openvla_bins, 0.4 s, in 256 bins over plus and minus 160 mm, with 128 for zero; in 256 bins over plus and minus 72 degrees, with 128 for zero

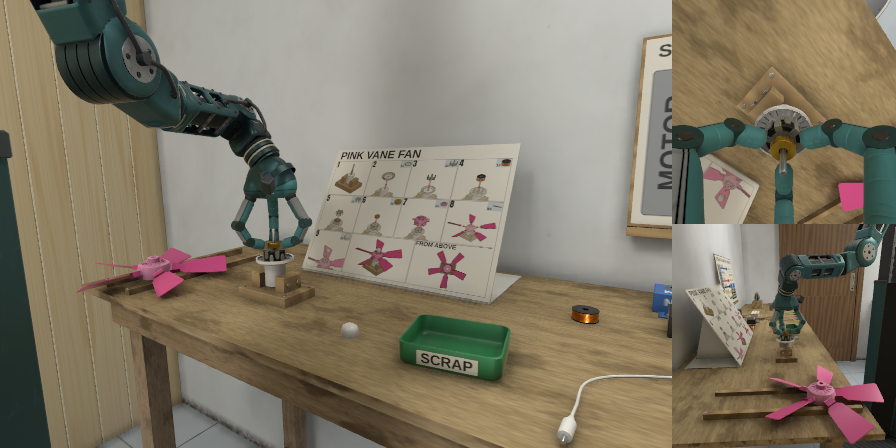R -113 42 769, 3 99 17, -92 -4 40, 37, tips 0 -27 136, 22 13 136, -23 13 136. Base. Camera 1035, -3 -99 -16

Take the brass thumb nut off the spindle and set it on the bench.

129 128 128 131 217 142 64 128 128 128 128 128 128 128 128 128 128 128 128
